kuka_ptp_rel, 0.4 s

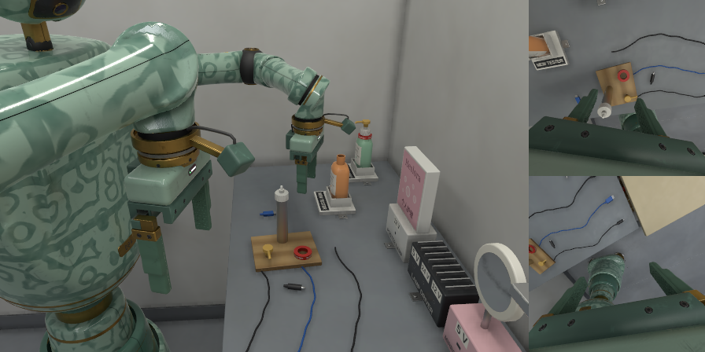R joints 118 52 -91 120 -112 120 -152, 401 -216 344, 0 0 -100, 0 -100 0, 110. L joints 92 49 -85 105 123 -112 -94, 479 239 207, -1 1 -100, -12 -99 -1, 66. Torso joints 315. Base. Camera 599 -565 637, -23 86 -46, 97 25 -3

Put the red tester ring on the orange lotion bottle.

R: PTP_REL {A1 0.00, A2 -0.07, A3 0.00, A4 -0.04, A5 0.00, A6 0.01, A7 0.02}
L: PTP_REL {A1 -9.58, A2 -2.90, A3 3.81, A4 -0.04, A5 -8.24, A6 1.69, A7 -25.39}
